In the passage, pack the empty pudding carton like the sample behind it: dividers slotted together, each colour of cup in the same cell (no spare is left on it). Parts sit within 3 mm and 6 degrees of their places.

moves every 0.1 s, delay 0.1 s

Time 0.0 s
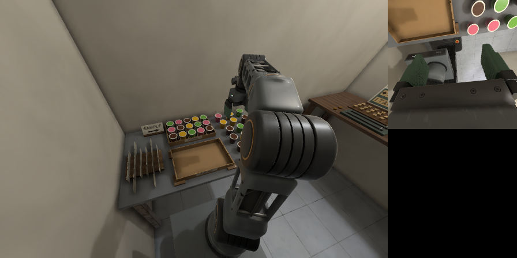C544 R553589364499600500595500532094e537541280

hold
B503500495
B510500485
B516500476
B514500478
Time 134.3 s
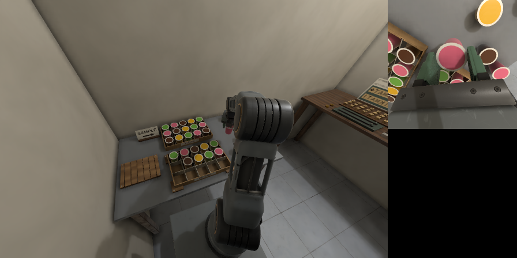C544 R553634386511596524591500458050e538545298

R452501467
R452501468
R452501468
R452501467
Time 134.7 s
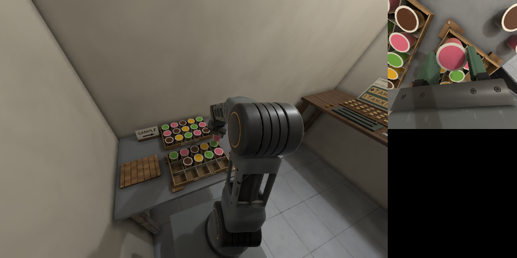C544 R533634373511596524591500458050e533542287

R451501467
R452501468
R452501468
R452501468
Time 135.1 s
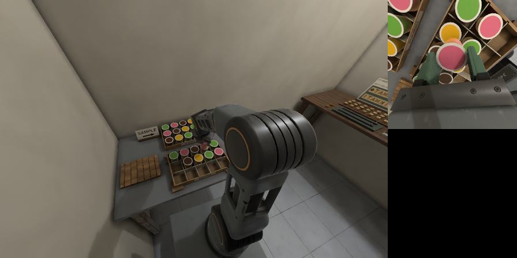C544 R515635361511596524591500458050e531541280

R452501468
R452501468
R453502468
R457509472
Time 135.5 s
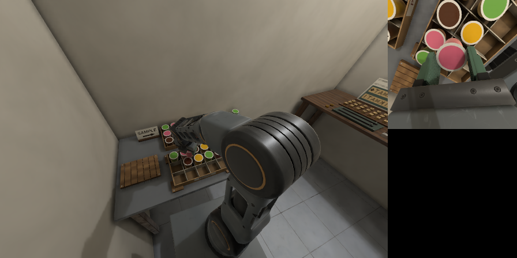C544 R493635345511596524591500458050e530540276

R464517477
R478522486
R491521494
R498514500
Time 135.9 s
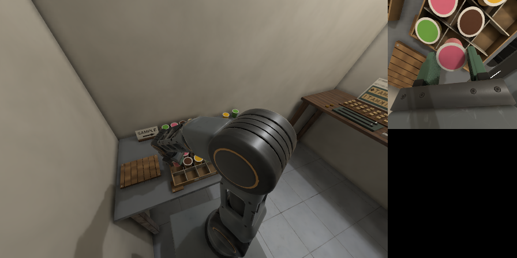C544 R481642337511596524591500458050e524541280

hold
hold
hold
R500508500
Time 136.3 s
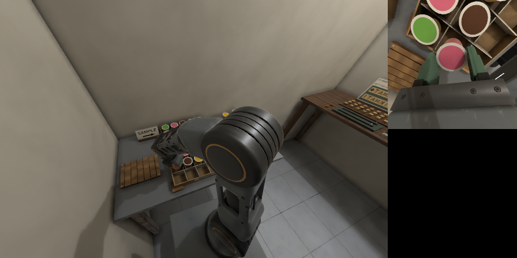C544 R481644337511597523591500458050e523542280

R500516500
R500521500
R500519499
R500515499
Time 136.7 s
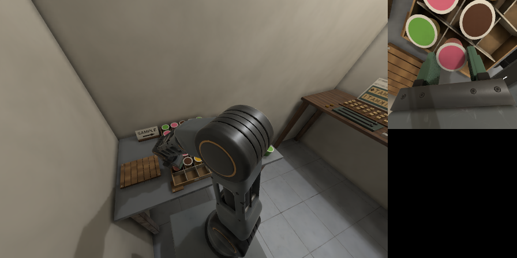C544 R481650337511597524591500458050e520543283

R500509500500500500510
R500504500
R500501500
hold
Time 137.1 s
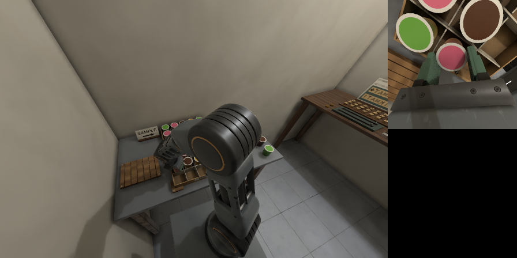C544 R481654337511597524591500458050e517544286

hold
hold
hold
hold
R500489500500500500504
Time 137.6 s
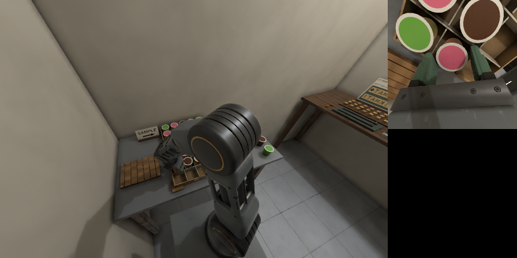C544 R481654337511597524591500458060e517544286

R503478501
R515473505499500501500
R529478510
R542488514498500501500
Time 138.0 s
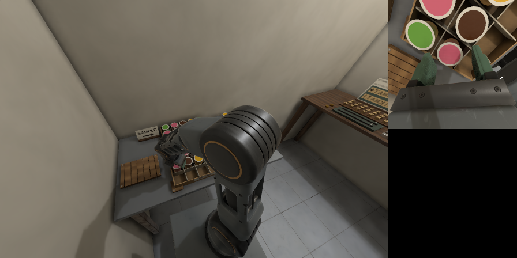C544 R487645339510597523591500458064e525541280

R548497516497500501500
R551501517497500501500
R552502518498500501500
R552502518498500501500
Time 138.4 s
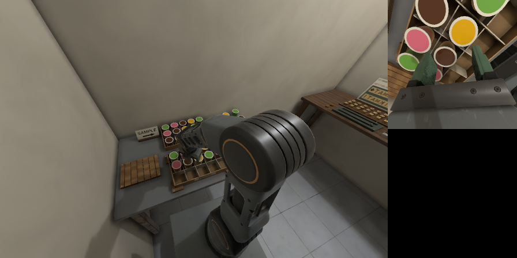C544 R505644345508598519591501458064e530540278

R552503518497500500500
R552503518497500500500
R553502518498500501500
R552502518498500501500
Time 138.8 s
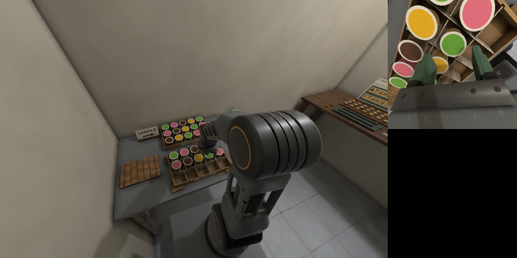C544 R529645354506599515591501458064e534541282

R552502518497500500500
R552503519497500500500
R553503519497501501500
R552503519497501501500
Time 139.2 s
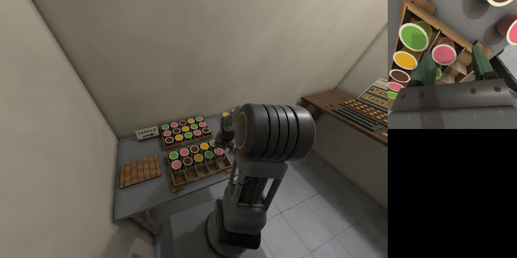C544 R548646360504599511591501458064e537542288

R552502518497500500500
R552502518498500500500
R552502519498500501500
R552503519497500501500
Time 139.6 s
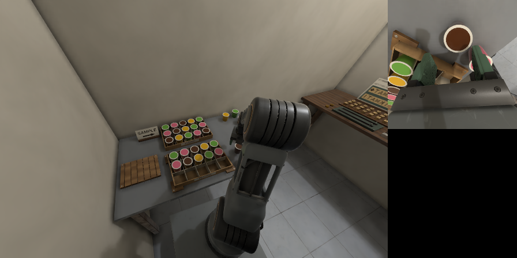C544 R573647369502600507591501458064e547547300

R552503519497500501500
R552503519497500500500
R551502519498500500500
R549502518498500501500
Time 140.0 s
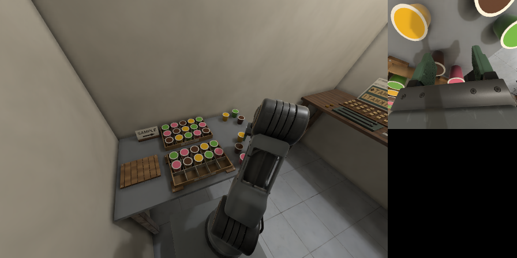C544 R592648375501600504591501458064e555553308

R546502516498500501500
R535502512498500500500
R523502508
R511500505
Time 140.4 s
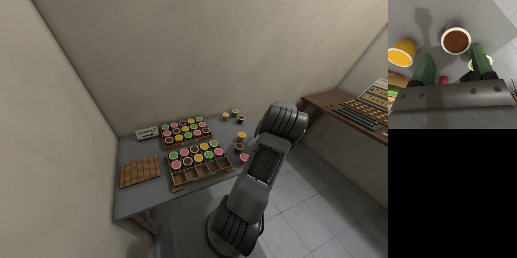C544 R609649381500600501591501458064e566564316

R504500502
R500500500500500500500
hold
R500502500500500500497
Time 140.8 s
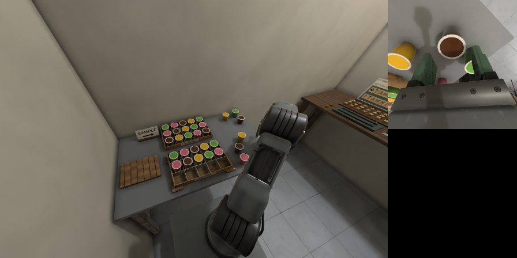C544 R610649382499600501591501458064e567565317

R500508500500500500496
R500516500
R500518500
R500516500
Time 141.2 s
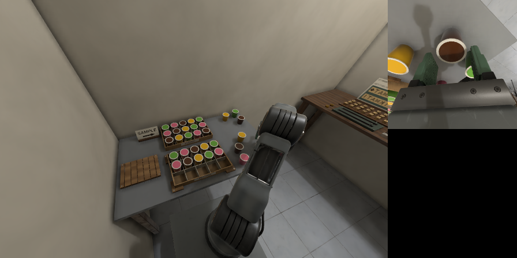C544 R610654382499600500591501458060e568567318

R499509500
hold
hold
R500500500500500500497
R500500500500500500496
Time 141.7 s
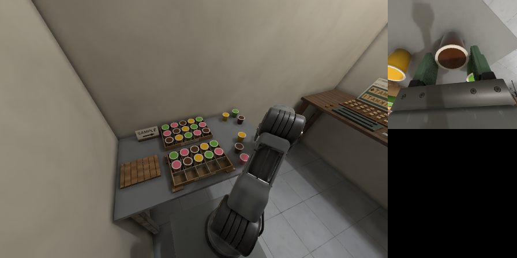C544 R610656382499600500591501458060e568567319

hold
hold
hold
R500500500500500500497
hold
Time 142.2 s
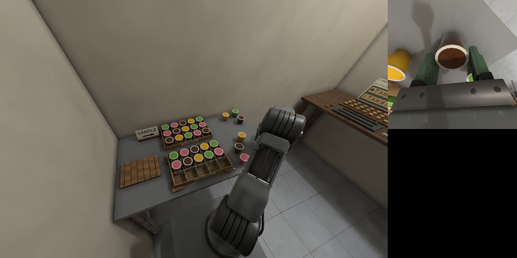C544 R610656382499600501591501458053e568567319

R500500500500500500497
hold
R500500500500500500497
hold
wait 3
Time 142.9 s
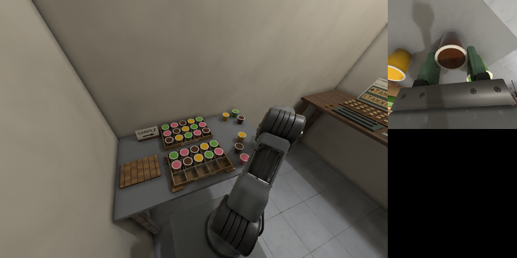C544 R610656382499600501591501458050e568567319

R500489500
R500477500
R497464498
R492458495
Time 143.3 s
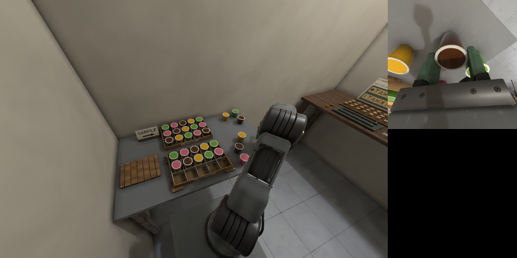C544 R610648381499600501591501458050e567564316

R479462487
R466474480
R457488475
R454496473
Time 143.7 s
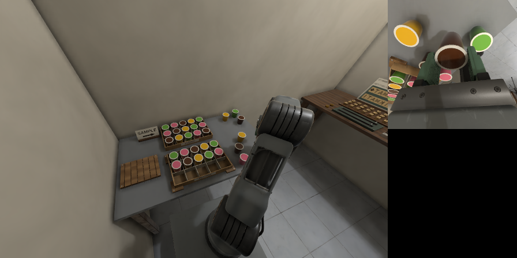C544 R597636374500600501591501458050e557553306

R453500472
R453501472
R452501472
R454501472
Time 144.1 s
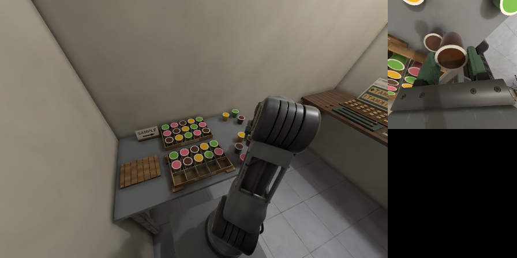C544 R580636364500600501591500458050e549547298

R454501473
R453501473
R453501473
R455503473
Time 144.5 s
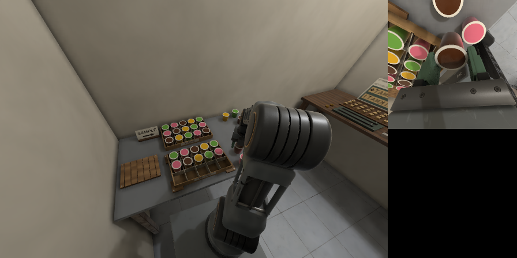C544 R559637352500600501591500458050e539541282

R460509476
R467515480
R479519488
R491518495
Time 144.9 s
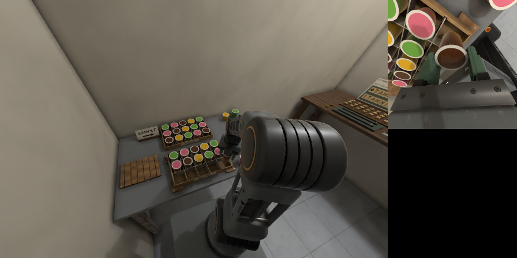C544 R545642343500600501591500458050e536540276

R498511500
R500504501
R500500500
hold
R500501500
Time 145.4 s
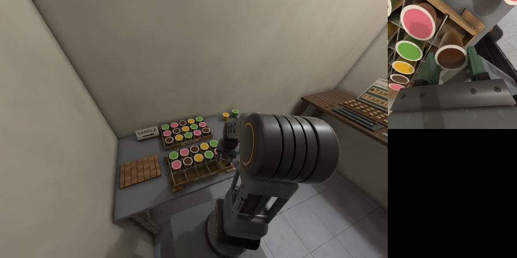C544 R544645343499600500591501458050e536540278

R500508500
R500515500
R500520500
R500519500
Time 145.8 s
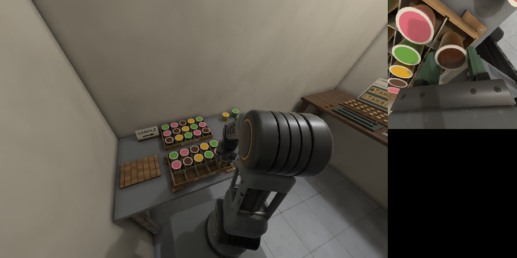C544 R544651343499600500591501458050e537541283

R500515500
R500510500500500500510
hold
hold
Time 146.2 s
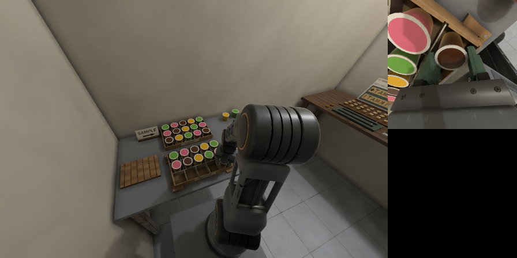C544 R544655343499600500591501458050e537542287

R500500500
hold
hold
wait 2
R501491500500500500504
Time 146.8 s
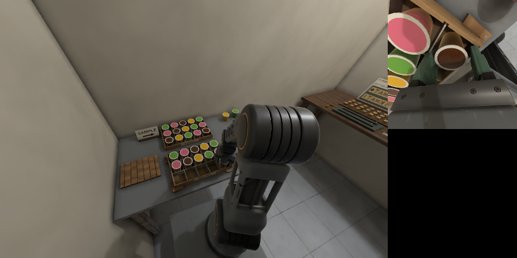C544 R544655343499600500591501458060e537542287

R503482501
R515479502
R529484505
R541492508
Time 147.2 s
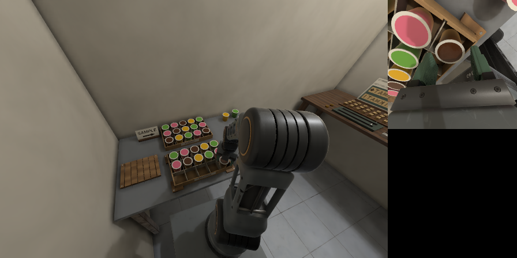C544 R549649344499600500591501458064e538541282

R545499509
R544502508
R540503507
R531502506
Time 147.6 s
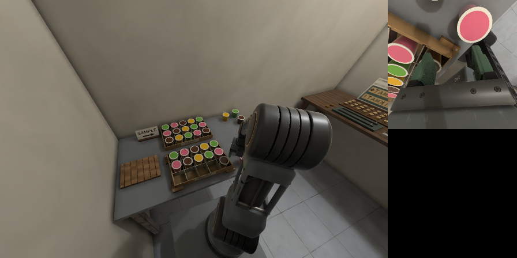C544 R564648347499600500591501458064e542542286

R521502504
R510501502
hold
R500500500
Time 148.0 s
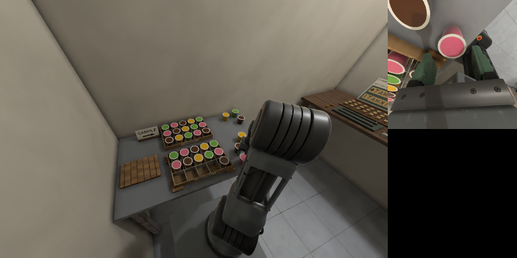C544 R574649349499600500591501458064e545543290

hold
R500501500500500500497
R500508500500501500496
R500516500
R500519500
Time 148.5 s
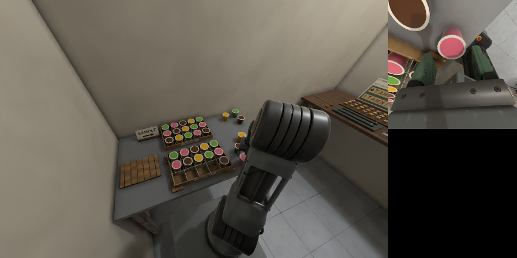C544 R574650349499600500591501458064e546544291

R500515500
R500509500
hold
hold
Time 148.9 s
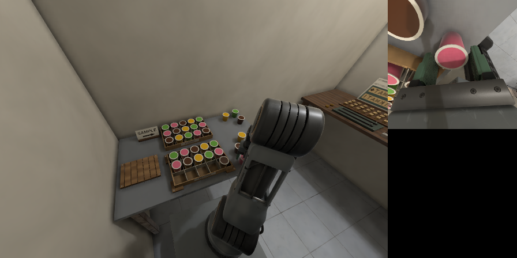C544 R574656349499600500590501457060e548545295

R500500500500500500497
R500500500500500500496
hold
hold
R500500500500500500497
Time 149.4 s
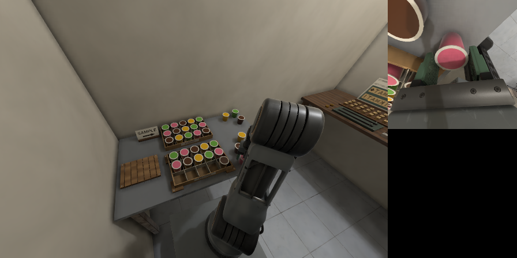C544 R574656349499600500590501457056e548545295

hold
R500500500500500500497
hold
R500500500500500500497
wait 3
R500489500
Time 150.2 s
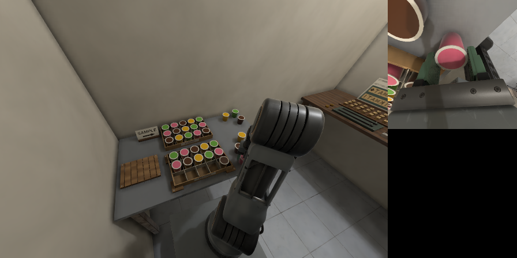C544 R574656349500600500590501457050e548545295

R499476499
R495462499
R489457497
R474464494
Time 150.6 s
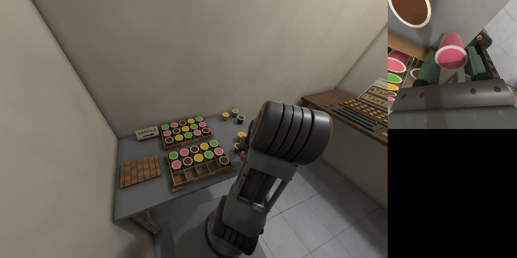C544 R572643348500600501590501457050e543542285

R459477490
R449490488
R446498487
R445502486
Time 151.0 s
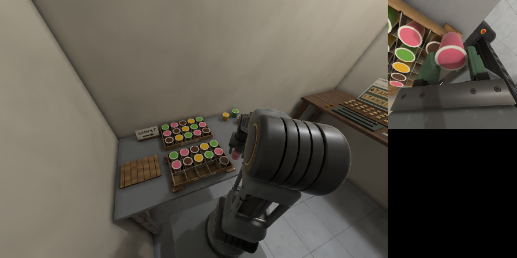C544 R553636343500600500590500457050e536540274

R447504487
R452509489
R460516491
R475520494
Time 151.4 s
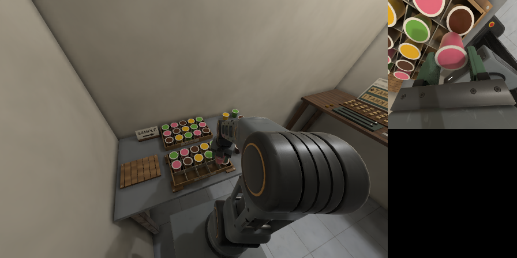C544 R535639339500600500590500457050e535540269

R489520497
R497513500
hold
hold
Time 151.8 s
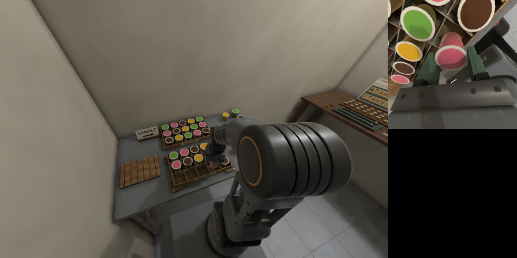C544 R530645338500600500590500457050e535540273

hold
R500508500
R500516500
R500521500
R500520500
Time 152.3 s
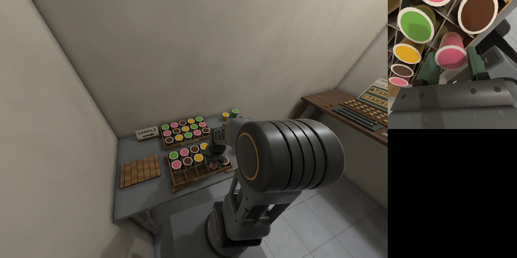C544 R530648338499600500590501457050e534540276

R500515499
R500509500500499500510
R500504500
R500501500500500500500
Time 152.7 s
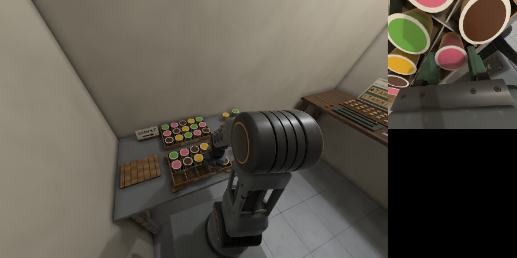C544 R530655338499600500591500458050e534541282

hold
R500500500
hold
hold
R500489500500500500504
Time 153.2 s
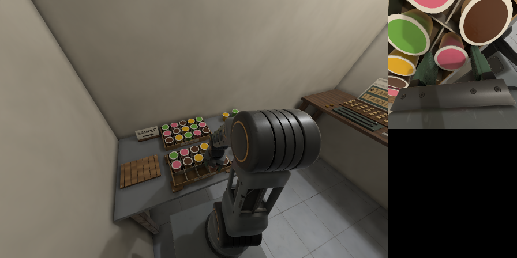C544 R530656338499600500591501458060e534541282

R502479501
R514475504
R527478508
R540487513
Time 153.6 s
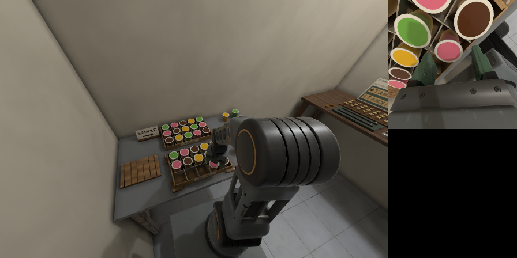C544 R535646340499600500591501458064e535540276

R547496514
R551502516
R552503516
R552503516
